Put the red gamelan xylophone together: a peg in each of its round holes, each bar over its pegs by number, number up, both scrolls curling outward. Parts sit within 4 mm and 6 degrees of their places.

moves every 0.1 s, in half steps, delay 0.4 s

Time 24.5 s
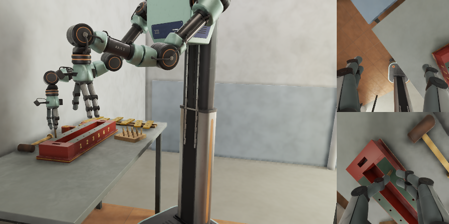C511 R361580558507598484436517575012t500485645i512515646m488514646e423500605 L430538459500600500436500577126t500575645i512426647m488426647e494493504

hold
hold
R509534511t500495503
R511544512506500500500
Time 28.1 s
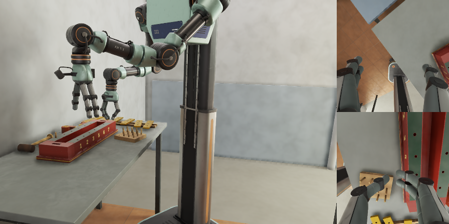C511 R425577602494600494402496521013t500484645i512515646m488514646e481502663 L429538459500600500436500577126t500575645i512426647m488426647e494493504

R525552516
R507540504
R500524500
R500508500
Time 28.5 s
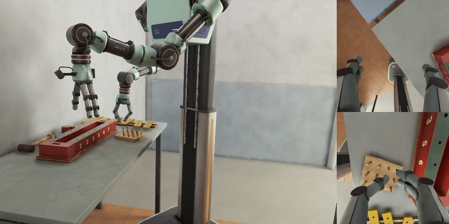C511 R437584611492600496401492510013t500484645i512515646m488514646e494496666 L430538459500600500436500577126t500575645i512426647m488426647e494493504

hold
hold
hold
R501508498
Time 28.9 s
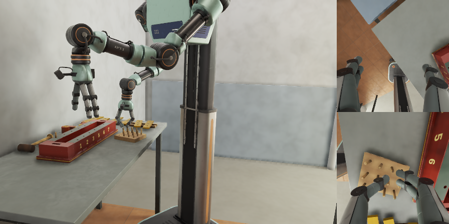C511 R438590611492600496401493510013t500484645i512515646m488514646e494498664 L429538459500600500436500577126t500575645i512426647m488426647e494493504

R501518498
R501524498
R501522498
R501520498
R502516501
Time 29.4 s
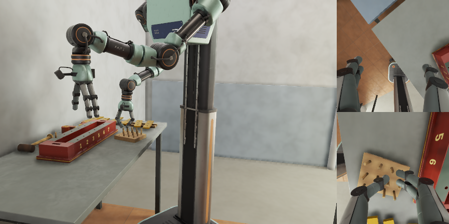C511 R438592611492600496401493510013t500484645i512515646m488514646e494498663 L429538459500600500436500577126t500575645i512426647m488426647e494493504

R502510501
hold
R502500501
hold
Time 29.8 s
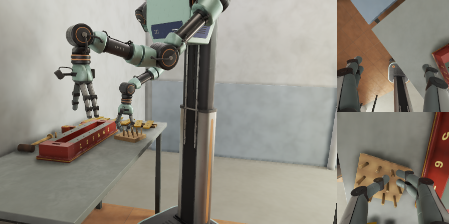C511 R438597611492600496401493510013t500484645i512515646m488514646e494500660 L429538459500600500436500577126t500575645i512426647m488426647e494493504

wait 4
Rt500504500i500496500m500496500
R501498502
Rt500504500m500496500
Rt500505500i500496500m500496500
Rm500496500
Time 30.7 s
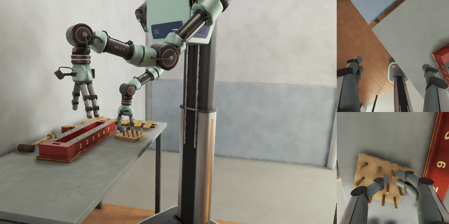C511 R438598611492600496401493510012t500485645i512514646m488514646e494500660 L429538459500600500436500577126t500575645i512426647m488426647e494493504

Rt500505500i500496500m500496500
Rt500499500i500501500m500496500
Rt500502499i500498499m500499500
Rt500505497i500495498m500498498
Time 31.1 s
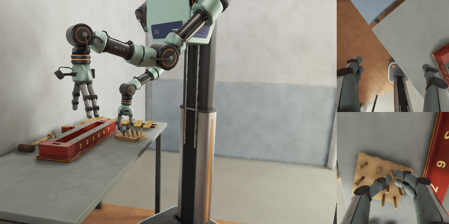C511 R438598611492600496401493510002t500490646i512510646m488509646e494500660 L429538459500600500436500577126t500575645i512426647m488426647e494493504

R500500500t500508496i500493497m500497497
Rt500507497m500497498
hold
Rt500504499i500494498m500500501
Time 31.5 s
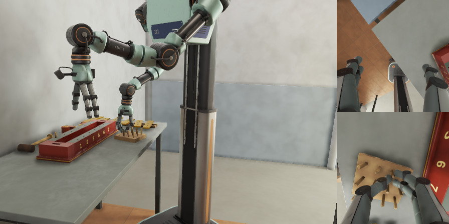C511 R438597611492600496401493510000t500491645i512510647m488506646e494500660 L429538459500600500436500577126t500575645i512426647m488426647e494493504

Rt500502500i500495499m500502501
Rt500501500i500496499
Ri500498499m500501500
Rt500501499i500500499m500499499
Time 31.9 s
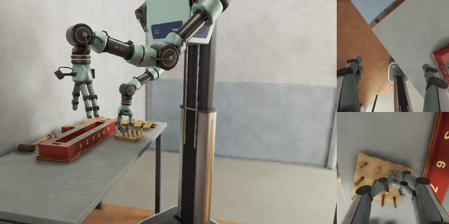C511 R438598611492600496401493510000t500493645i512510646m488504645e494500660 L429538459500600500436500577126t500575645i512426647m488426647e494493504

Rt500499500i500501500m500500499
Rt500497500i500502500m500502500
Rt500496500i500504500m500504501
Rt500494500i500505500m500507501
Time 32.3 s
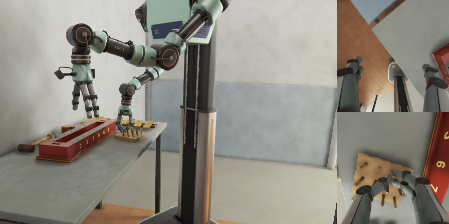C511 R438598611492600496401493510000t500492645i512511647m488505645e494500660 L429538459500600500436500577126t500575645i512426647m488426647e494493504

Ri500502500m500507501
Rm500506501
Rt500498500
Rm500502501
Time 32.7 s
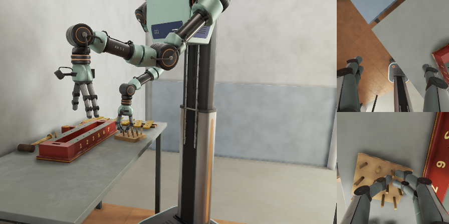C511 R438598611492600496401493510006t500488645i512514647m488508645e494500660 L429538459500600500436500577126t500575645i512426647m488426647e494493504

hold
hold
hold
hold
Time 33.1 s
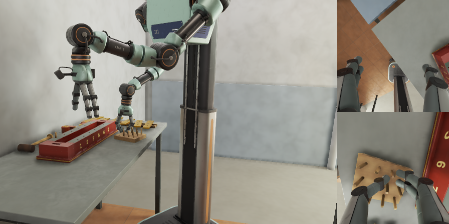C511 R438598611492600496401493510013t500484645i512515647m488514646e494500660 L429538459500600500436500577126t500575645i512426647m488426647e494493504

Rt500502500i500497500m500498500
Rt500504500i500495500m500495500
Rt500504500i500495500m500495500
R504498499t500504500i500495500m500495500
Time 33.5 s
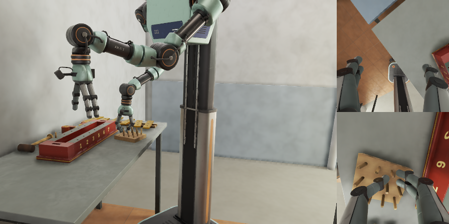C511 R438598611492600496401493510013t500484645i512515647m488515647e494500660 L429538459500600500436500577126t500575645i512426647m488426647e494493504

Rt500504500i500495500m500495500
R502498501t500504500i500495500m500495500
Rt500501499i500498499m500499499
Rt500504498i500496497m500498498
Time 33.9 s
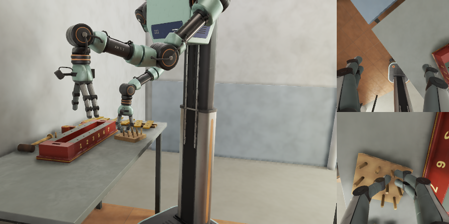C511 R438598611492600496401493510004t500488645i512510647m488510647e494500660 L429538459500600500436500577126t500575645i512426647m488426647e494493504

Rt500507497i500494497m500497498
Rt500507497i500494497m500496498
Ri500493497
Ri500492497
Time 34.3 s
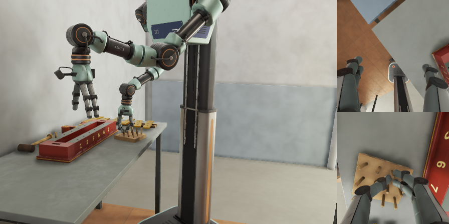C511 R438598611492600496401493510000t500490645i512508647m488506646e494500660 L429538459500600500436500577126t500575645i512426647m488426647e494493504

hold
hold
Rt500507497i500491496m500497499
R502496501t500512494i500487494m500493497
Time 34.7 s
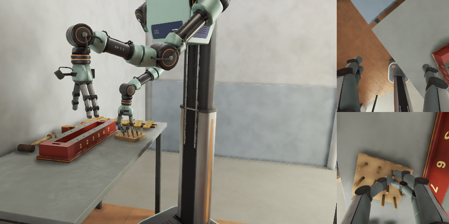C511 R438598611492600496401493510000t500492644i512508647m488503644e494500660 L429538459500600500436500577126t500575645i512426647m488426647e494493504

R502482501t500513494i500485494m500493497
R502464501t500513493i500485493
R502448501
R502436501t500513494m500494498
R495422490i500484493
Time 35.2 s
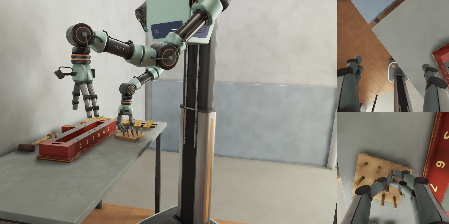C511 R438596611492600496401493510000t500493644i512508647m488501643e494500661 L429538459500600500436500577126t500575645i512426647m488426647e494493504

R485418479
R469428457
R454446436
R446464423
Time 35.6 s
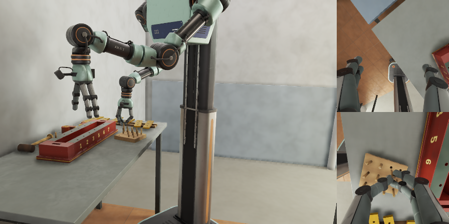C511 R437583610492600496401492510000t500493644i512508647m488500644e494496666 L430538459500600500436500577126t500575645i512426647m488426647e494493504

R440478415
R436488412
R436494412
R440496415
